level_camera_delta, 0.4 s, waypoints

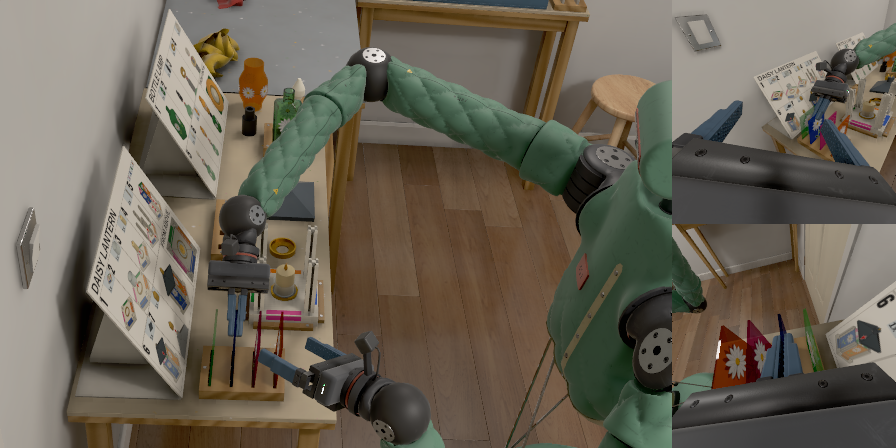R -75 1228 1197, 1 59 -81, -100 -3 -4, 3. L 24 1077 1010, -78 11 62, 60 43 67, 110. Camera 2115, 6 63 78, 100 -9 0

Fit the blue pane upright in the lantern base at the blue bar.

R500489500500500500497 L500500500
